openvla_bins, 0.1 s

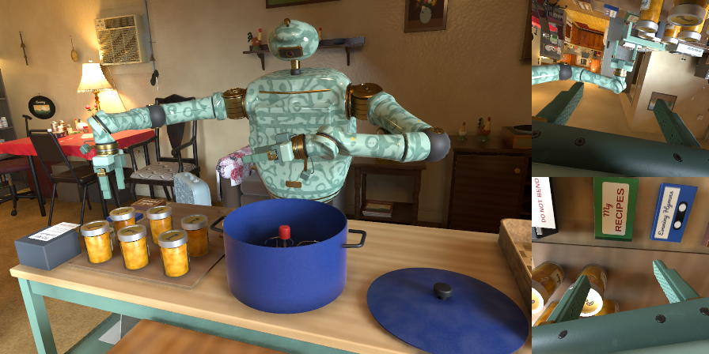R -482 41 1184, 5 96 28, 7 -29 96, 86. L -35 -63 1040, -94 13 32, -28 28 -92, 96. Base. Camera 1282, -5 -96 -28

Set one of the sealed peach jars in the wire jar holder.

128 128 128 128 128 128 200 128 128 128 128 128 128 222 128 128 134
